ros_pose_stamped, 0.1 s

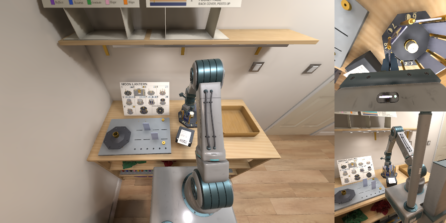R 579 -15 123, 0 1 -100, 70 -71 -1, 2. Base. Head -1 49. Camera 2 149 812, 66 -1 -75, -1 -100 0
pose: {position: {x: 0.5791, y: -0.0151, z: 0.1231}, orientation: {x: -0.925, y: -0.380, z: -0.002, w: 0.004}}
gripper: {position: 0.0020}
base: {forward: 0.0000, left: 0.0000, turn_left: 0.000}
head: {pan: -0.010, tilt: 0.850}

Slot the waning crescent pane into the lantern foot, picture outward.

pose: {position: {x: 0.5792, y: -0.0161, z: 0.1211}, orientation: {x: -0.925, y: -0.380, z: -0.002, w: 0.004}}
gripper: {position: 0.0000}
base: {forward: 0.0000, left: 0.0001, turn_left: 0.000}
head: {pan: -0.010, tilt: 0.849}
